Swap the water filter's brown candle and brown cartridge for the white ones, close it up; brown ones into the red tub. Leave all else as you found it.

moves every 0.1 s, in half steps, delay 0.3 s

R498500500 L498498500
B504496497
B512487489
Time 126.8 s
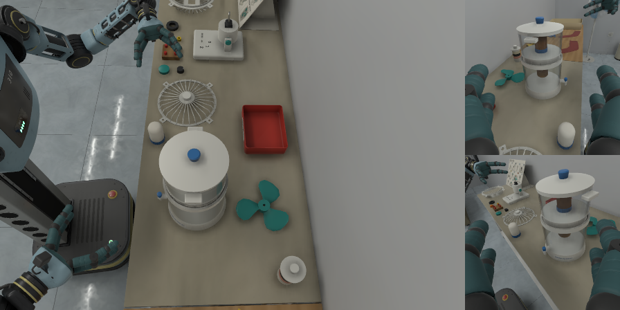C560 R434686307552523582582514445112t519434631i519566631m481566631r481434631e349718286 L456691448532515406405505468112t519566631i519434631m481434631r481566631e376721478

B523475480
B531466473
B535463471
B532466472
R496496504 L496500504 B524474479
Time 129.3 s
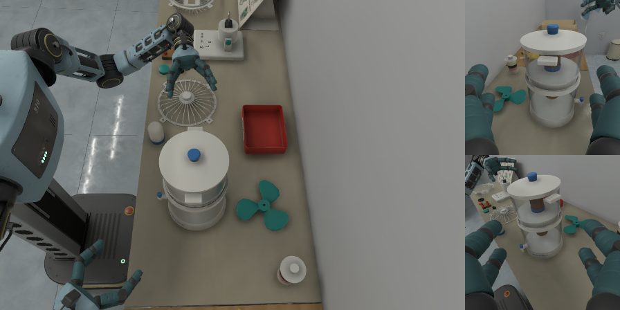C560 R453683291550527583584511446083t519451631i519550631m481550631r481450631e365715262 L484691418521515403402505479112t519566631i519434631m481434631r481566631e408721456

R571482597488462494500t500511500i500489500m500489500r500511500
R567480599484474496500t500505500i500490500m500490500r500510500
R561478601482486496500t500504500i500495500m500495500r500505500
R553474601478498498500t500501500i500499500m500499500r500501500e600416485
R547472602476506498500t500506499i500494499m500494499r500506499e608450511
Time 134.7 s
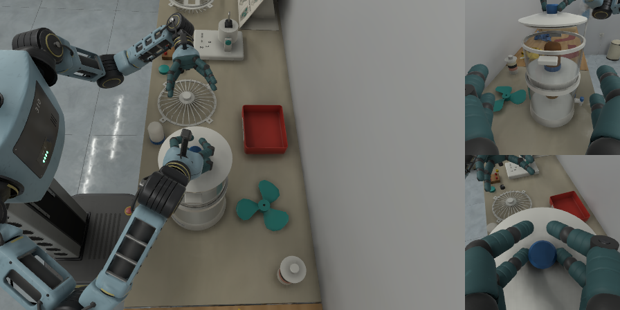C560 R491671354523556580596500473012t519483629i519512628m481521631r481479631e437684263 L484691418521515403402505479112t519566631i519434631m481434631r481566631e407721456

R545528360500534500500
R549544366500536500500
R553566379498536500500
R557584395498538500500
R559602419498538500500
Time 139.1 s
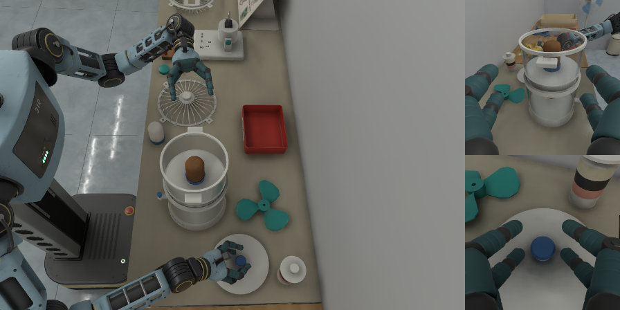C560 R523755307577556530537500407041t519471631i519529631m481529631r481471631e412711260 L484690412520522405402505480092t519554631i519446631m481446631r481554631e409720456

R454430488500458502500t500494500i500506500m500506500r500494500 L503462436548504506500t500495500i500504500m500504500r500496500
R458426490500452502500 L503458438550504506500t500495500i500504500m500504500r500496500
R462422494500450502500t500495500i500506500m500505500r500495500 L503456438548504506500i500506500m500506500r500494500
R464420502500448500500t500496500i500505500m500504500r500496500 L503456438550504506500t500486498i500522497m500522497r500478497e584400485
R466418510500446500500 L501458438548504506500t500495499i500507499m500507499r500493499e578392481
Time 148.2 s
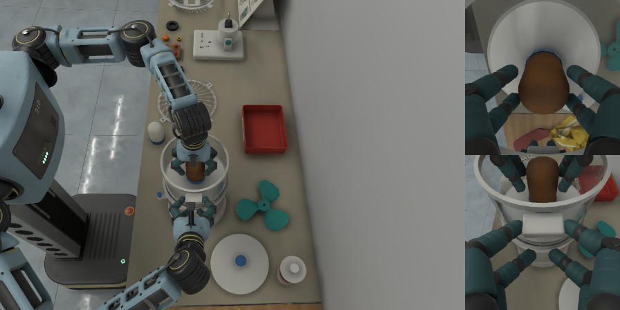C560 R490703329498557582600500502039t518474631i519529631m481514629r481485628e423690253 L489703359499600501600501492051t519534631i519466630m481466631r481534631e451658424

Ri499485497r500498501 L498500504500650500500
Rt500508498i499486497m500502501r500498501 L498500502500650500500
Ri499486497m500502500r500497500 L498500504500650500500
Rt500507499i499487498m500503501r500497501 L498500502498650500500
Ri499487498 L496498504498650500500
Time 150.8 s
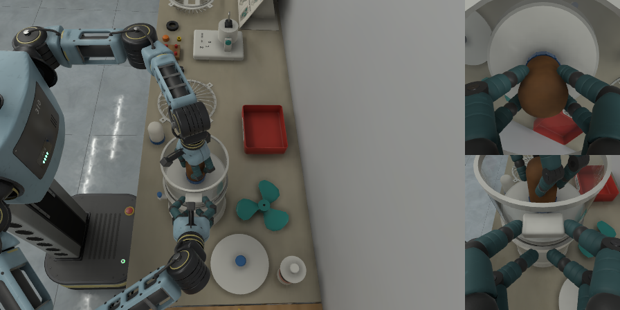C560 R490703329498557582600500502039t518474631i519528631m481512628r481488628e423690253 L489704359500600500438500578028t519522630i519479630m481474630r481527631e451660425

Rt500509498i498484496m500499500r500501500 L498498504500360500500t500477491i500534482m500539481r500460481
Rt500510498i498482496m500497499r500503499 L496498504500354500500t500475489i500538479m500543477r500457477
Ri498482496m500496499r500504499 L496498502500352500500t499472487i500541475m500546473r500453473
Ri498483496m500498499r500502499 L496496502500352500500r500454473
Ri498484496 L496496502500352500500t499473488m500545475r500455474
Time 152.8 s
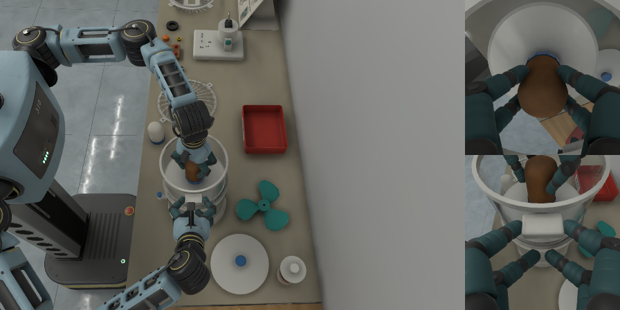C560 R490703329498557582600500502038t518473631i519528631m481511628r481489628e423690252 L489703359500600500592500462027t519522630i519478630m481474630r481527631e450658425

Rt500511498i498482496m500497499r500503499 L498496498500352500500
Rt500514497i498477493m500492497r500508497 L498498498500352500500m501544475r501456475
Ri498476493m500491497r500509497 L498498498500352500500
Ri498478494m500494498r500505498 L498496500500352500500
Rt500512497i498480494m500500501r500500501 L500496500500358500500t499480493i500531485m500535484r500465484
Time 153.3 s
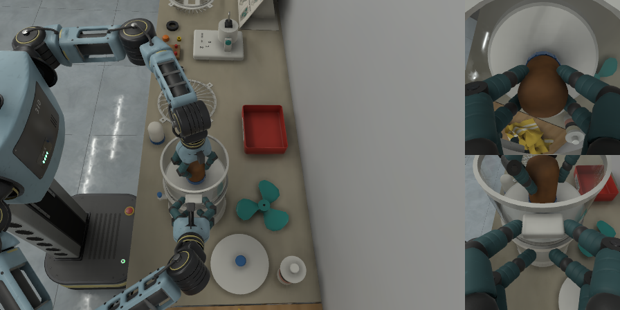C560 R490703328498557582600500502039t519473631i519528631m481515629r481485628e423690252 L489703359499600500581500559027t519522630i519479630m481474630r481527631e450657425

Rt500509498i498484496m500505502r500495502 L500496500500392500500t500493498i500511496m500513496r500487496e500504496
Rt500507499i498486497m500508503r500492503 L498498502500440500500t500501500i500499500m500499500r500501500
Rt500506499i498489497m500509502r500492502 L498498502500514500500t500503500i500497500m500497500r500503500
Rt500506499i498489498m500507502r500493502 L498498502500580500500t500504500i500495500m500495500r500504500
Rt500507499i498488498m500503501r500497501 L498498502500622500500t499508500i500490500m500492500r500506500
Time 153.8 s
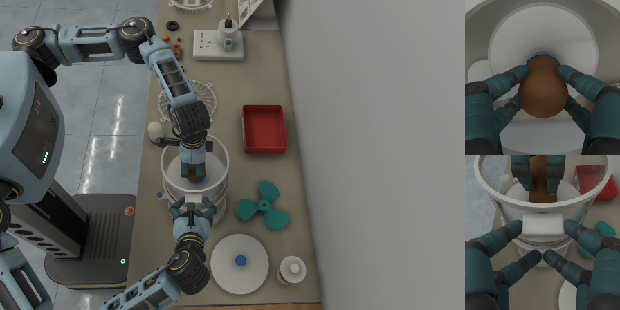C560 R490703329498557582600500502038t519474631i519528631m481509627r481491627e423690252 L489703359500600500497500600028t519523630i519478630m481474630r481527631e450656425

Rt500510498i498483496m500496499r500503499 L498500502500642500500t499509501i500490501m500494501r500506500
Rt500513497i498478494m500491497r500509497 L498500502500648500500t499509501i500493501m500497501r500503500
Ri498478494 L498500504500650500500t500503500r500499500
Rt500512497i498480495m500496498r500505498 L498498504500650500500t500499500i500499500m500501500
Rt500510498i498483496m500502501r500498501 L498498502500650500500t500498500
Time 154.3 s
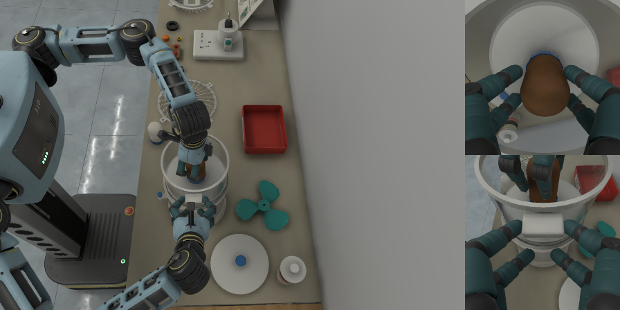C560 R490703329498557582600500502039t519473631i519528631m481515629r481484629e423690253 L489703358500600500549500587049t519533631i519468631m481466631r481535631e450657424

Rt500508498i498487497m500506502r500494502 L496498502500650500500
Rt500507499i498489498m500508503r500492503 L496498502500650500500
Rt500506499i498490498m500507502r500492502 L496498502500650500500
Rt500507499i498489498m500503501r500497501 L498500502500650500500
Rt500509498i498485496m500498499r500502499 L498500502498650500500
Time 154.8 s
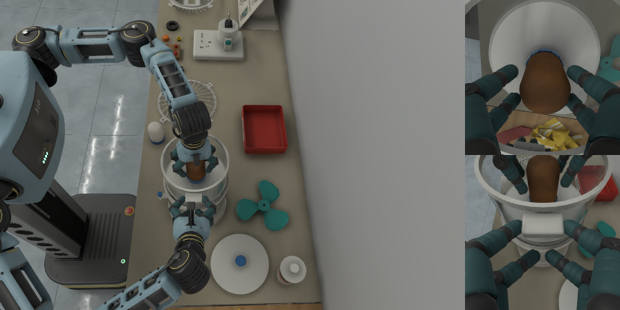C560 R490703329498557582600500502039t519473631i519528631m481512628r481488628e423690253 L489703358500600500599500512051t518534631i519466631m481466631r481534631e451658424

Rt500512497i498482495m500494498r500506498 L498500502498650500500
Ri498481495m500493498r500507498 L498498504498650500500
Ri498482495m500496498r500504498 L498498504500650500500
Rt500511498i498483496m500499500r500501500 L498498502500650500500
Rt500510498i499485497m500502501r500498501 L496500502500650500500
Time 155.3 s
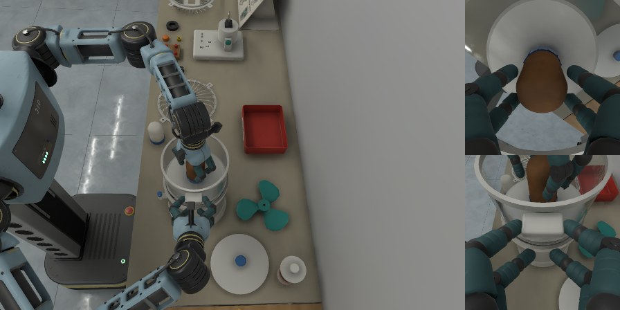C560 R490703329498557582600500502039t519473631i519528631m481515629r481485629e423690253 L489703358500600500561501421051t518534631i519466631m481466631r481534631e451658424

Rt500509498i499486497m500504501r500496501 L496500502500650500500
Rt500508498i499488497m500505501r500495501 L498500502498650500500
Rt500507499i499489498m500505502r500495502 L498498502498650500500
Ri499488498m500502501r500498501 L498498502498650500500
Rt500510498i499484496m500498499r500502499 L498498502500650500500
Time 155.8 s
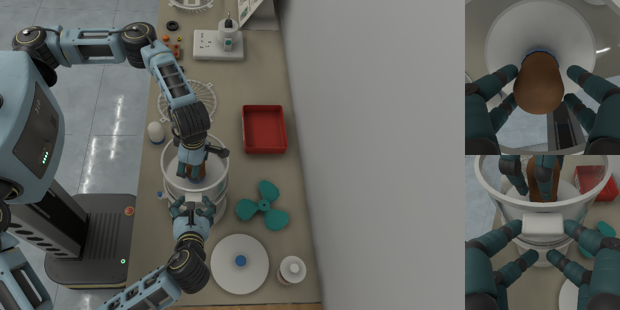C560 R490703329498557582600500502039t519473631i519528631m481513628r481487628e423690253 L489703359500600501463501407051t518534631i519466631m481466631r481534631e451659424

Ri499483496m500496499r500504499 L498498504500650500500
Ri499485496m500497499r500503499 L498498502500650500500
Rt500509498i499486497m500499500r500501500 L498500502500650500500
Rt500508498i499487497m500502500r500498500 L498500502500650500500
Rt500507498i499488497m500503501r500497501 L496500502500642500500t500494500i500506500m500506500r500494500
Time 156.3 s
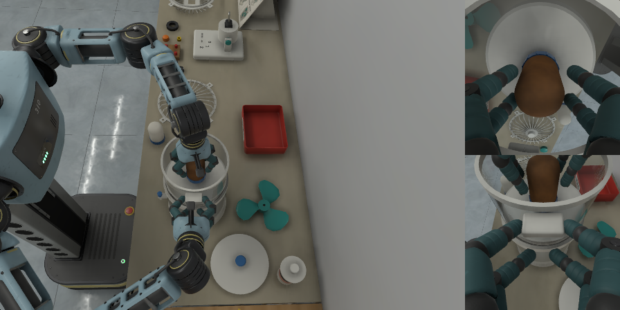C560 R490703329498557582600500502039t519473632i519528631m481514628r481486628e423690253 L489703359500600500400500495051t518534631i519466631m481466631r481534631e451659424

Ri499489498m500504501r500496501 L496498502500600500500t500497500i500505500r500495500
Ri499488498m500502501r500498501 Lt500484497i500524494m500525494r500476494
Rt500510498i499484496m500497499r500503499 L498498502500518500500t500495500i500505500m500505500r500500501
Rt500513497i499480494m500493497r500507497 Lt500496501i500504501m500499500r500501500
Ri499479494m500492497r500508497 Lt500493498i500512497m500517495r500483496
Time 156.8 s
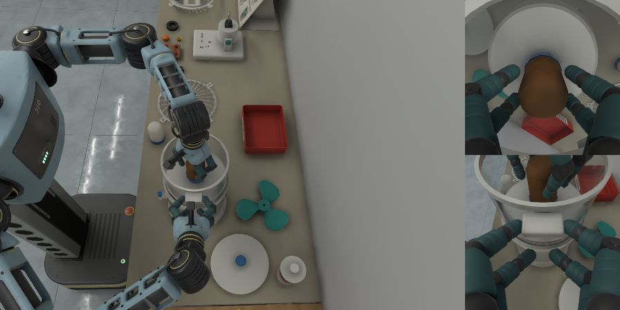C560 R490703329498557582600500502039t519473631i519528631m481516629r481484629e423690253 L489703359500600500432500573045t518530631i519470631m481470631r481531631e451660424

Rt500512497i499481495m500496499r500505499 Lt500477491i500534484m500538483r500460483
Rt500511497i499482495m500500501r500501500 Lt500466482i500547467m500552466r500447466
Rt500510498i499484496m500503501r500497501 Lt500469484i500544470m500550468r500448468
Rt500508499i499487497m500506502r500494502 Lt499472486i500541472m500548470r500451471
Rt500507499i499489498m500507502r500493503 Lt499475488i500539475m500545473r500453474
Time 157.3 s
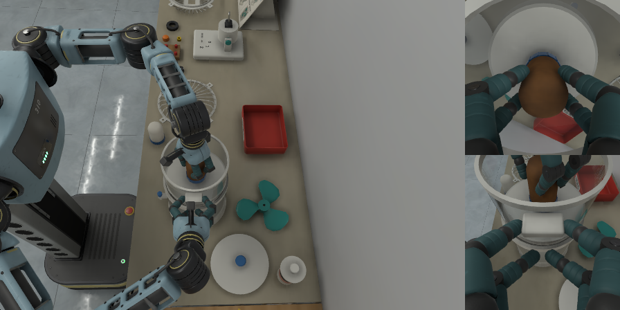C560 R490703329498557582600500502038t519473631i519528631m481510627r481490627e423690253 L489703359500600500438500578027t519523630i519479630m481474631r481529631e451660424

Rt500506499i499490498r500494502 L496496504t499480492i500533481m500539480r500459481
Ri499490498 L496496506t499485495i500526488m500532487r500467487
Rt500507498i499489497m500501500
Rt500509498i499486497m500498499r500502499 Li500528487m500534485r500464485
Rt499510497i499484496m500496498r500504498 L496496504t499481493i500531484m500538482r500460482
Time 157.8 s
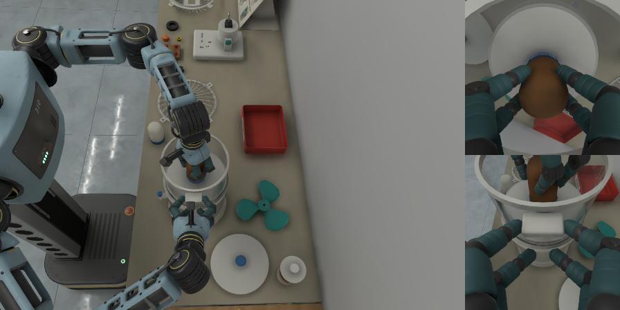C560 R490703329498557582600500502039t519473632i519528631m481517629r481483630e423690253 L489703359500600500438500578024t519521629i519480630m481474631r481529631e451660425

Rt499512497i499481495m500493498r500507498 Lt499479491i500535480m500541478r500457479
Rt500513497i500480495m500493498r500507498 Lt499478490i500536479m500542477r500456477
L498496502500476500500t499478491m500542478r500458479
Rt500511497i500482495m500499499r500501499 L498496502498432500500t499479491i500535480m500541479
Rt500509498i500485496m500503501r500497501 L498496502498390500500
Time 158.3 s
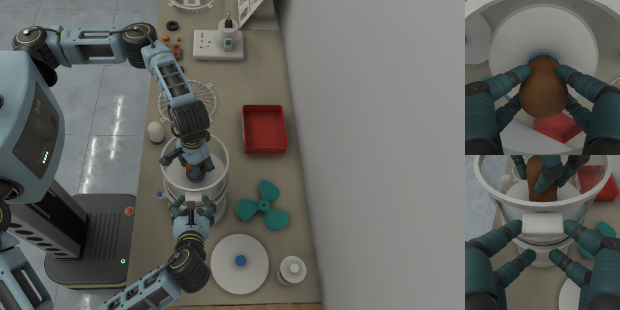C560 R490703329498558582600500502039t519473631i519528631m481514628r481486628e423690253 L489703359500600500438500578025t519521629i519480630m481474631r481529631e451660425

Rt500507499i500488497m500507502r500493502 L498496504498366500500
Rt500506499i500489498m500508503r500493503 L498496504500356500500
L496496504500352500500
Rt500508498i500488497m500501500r500499500 L496496504500350500500
Rt500509498i500486496m500498499r500502499 L494496504500350500500
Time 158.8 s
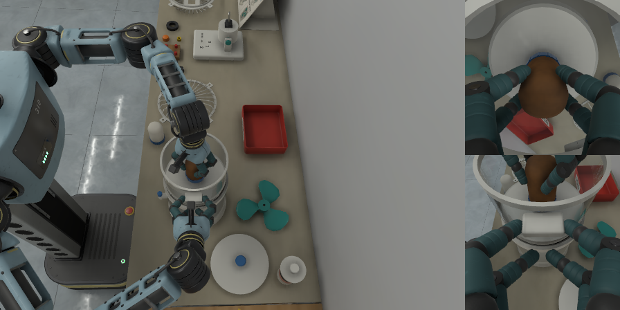C560 R490703329498557582600500503039t519473631i519528631m481512628r481487628e423690253 L489703359500600500409501542025t519521629i519480630m481474631r481528631e451660425

Rt500510498i500484496m500496499r500504499 L494496504500350500500
Rt500511497i500483495m500495498r500505498 L492496504500350500500
Rt500512497i500482495m500495498 L492496502500350500500
Ri500483495m500497499r500502499 L492496502500350500500
Rt500511498i500484496m500499500 L492496500500352500500
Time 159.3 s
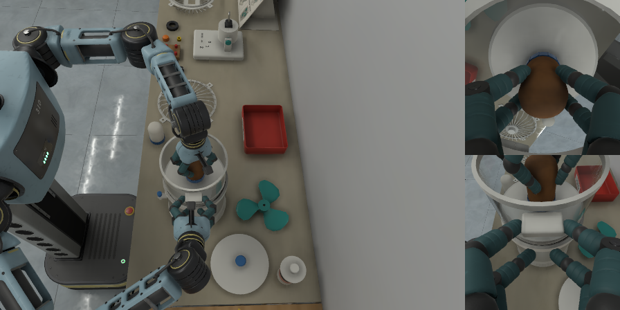C560 R490703329498557582600500503039t519473631i519528631m481516629r481485629e423690253 L489703359500600500417501444025t519521629i519480630m481474631r481528631e451659425

L494496500500352498500
L494496498500352498500
Rt500510498i500485496m500502501r500499501 L494496498500350498500
Rr500498501 L494496498498350500500
Ri500486497 L494496498498350500500
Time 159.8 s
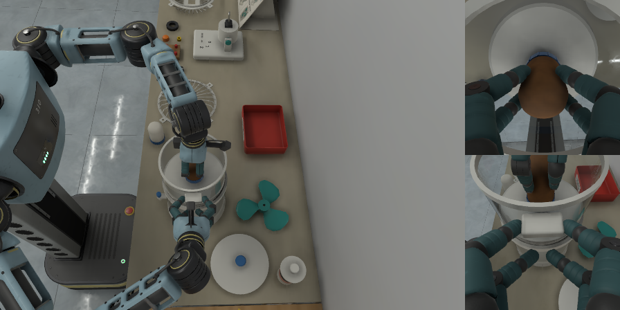C560 R490703329498558582600500503039t519473631i519528631m481512628r481488628e423690252 L489702359500600501504501400024t519521629i519480630m481474631r481528631e451658425

Rt500509498m500502500r500498500 L496496496500352500500
L496496496500352498500
Rm500501500 L496496496500350498500
Rt500511498i500483496m500498500r500502500 L496496496500350498500
Ri500482495m500496499r500504499 L498496496500350500500t499480492i501535480m501541479r501458480
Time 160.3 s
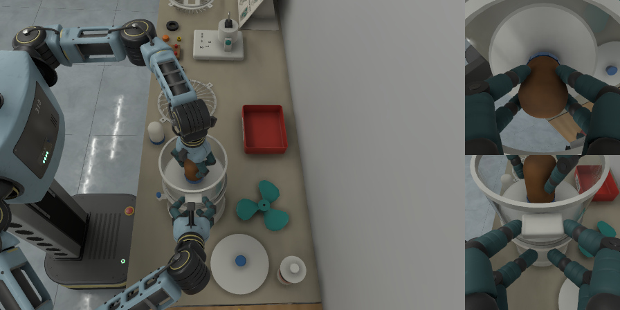C560 R490703329498558582600500503039t519473631i519528631m481514628r481486628e423690252 L489702360499600501588501452025t519521629i519480630m481474631r481528631e450658425

Rt500512498i500481495 L500496496500350500500i501535480m501541479r501458480
Rt500511497i500482495m500498499r500502499 L500496498500350500500i501535479m501541478r501458480
Rt500509498i500484496m500501500r500498500 L500498498500352498500i501535479m501541478r501458480
R496500506500498500500t500507499i500487497m500505502r500495502 L500498500500352498500i501535479m501541478r501458479
Rt500506499i500488497m500506502r500494502 L500498500500350498500i501535479m501541478r501458479
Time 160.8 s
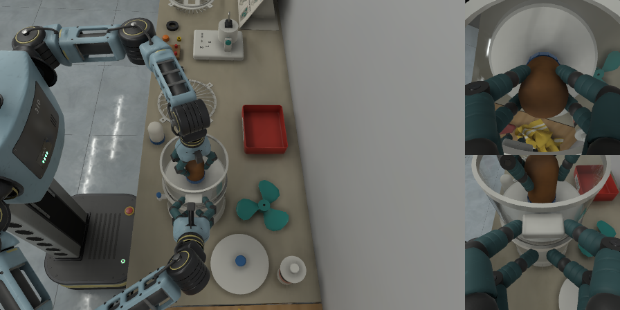C560 R490703329498557582600500502038t518474631i519528631m481512628r481488628e423690252 L488702359499600500586500550025t519521629i519480630m481474631r481528631e450656425

L500498502500372500500t499489497i501519492m501523492r501477493
L502496502500412500500t500501500i500499500m500500501r500500501
Rt500507499i500486497m500499500r500501500 L502496502500478500500t500502500i500498500m500498500r500502500
Rt500508498i500483496m500497499r500503499 L502496502498548500500t500504500i500496500m500496500r500504500
Rt500509498i500482496m500496499r500505499 L500498504498602500500t500508500i500490500m500493499r500507499
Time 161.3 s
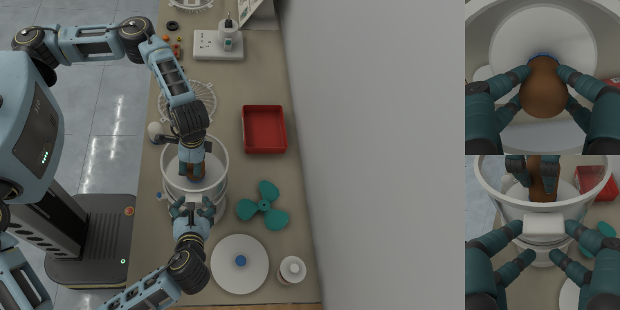C560 R490703329498557582600500503039t519474631i519529631m481516629r481484629e423690253 L488702359500600500504500600025t519521629i519480630m481474631r481529631e450655425

Ri500483496r500503499 L500498504498634500500t499510501i500488501m500493500r500507500
Rt500508498i500484496m500499499r500501499 L498500502500646500500t499510501m500496500r500503500
Ri500486497m500502500r500498500 L496500502500650500500t499504501i500495500m500499500r500498500
Rt500507499i500488498m500504501r500496501 L496500502500650500500i500499500
Rm500503501 L498500502500650500500
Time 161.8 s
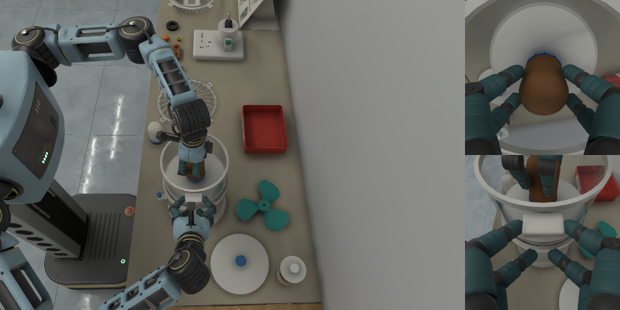C560 R490703329498557582600500503039t519474631i519529631m481514629r481487629e423690253 L489702359499600500530501595043t519530630i519471630m481467631r481536631e450656425

Rt500508498i500486497m500501500r500499500 L498498502500650500500t500499500
Rt500509498i500485497m500498500r500502500 L498498502498650500500
L496498502498650500500
Ri500484496m500498499r500502499 L496500502498650500500
Ri500485497m500499500 L498500502500650498500
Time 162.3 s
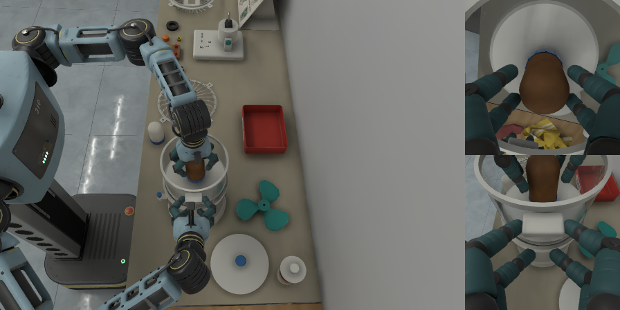C560 R490703329498557582600500503039t519473632i519529631m481516629r481484629e423690253 L489702359499600501597501523052t519534631i519466631m481466631r481534631e450657424

Rt500508498i500486497m500501500r500499500 L498500502500650498500
Rt500507498i500487497m500502501r500498501 L498498502500650500500
Rr500497501 L498498502500650500500
L498498502498650500500
Rt500509498i500485496m500499499r500501499 L496498502498650500500
